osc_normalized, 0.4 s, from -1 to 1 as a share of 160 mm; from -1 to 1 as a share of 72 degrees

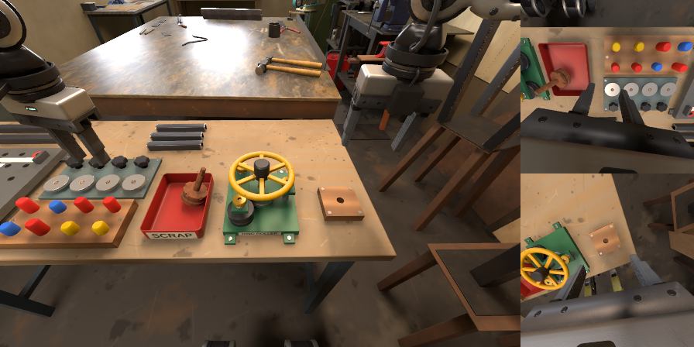R 426 -204 1004, 0 1 -100, -17 -98 -1, 80. L 412 317 982, 0 0 -100, 22 98 0, 44. Base. Head 0 46. Camera 121 0 1232, 70 0 -72, 0 -100 0

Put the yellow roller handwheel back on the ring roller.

[-0.037, -0.588, -0.038, 0.000, 0.000, 0.000, -0.45, 0.000, 0.000, 0.000, 0.000, 0.000, 0.000, 0.20, 0.000, 0.000, 0.000, 0.000, 0.000]
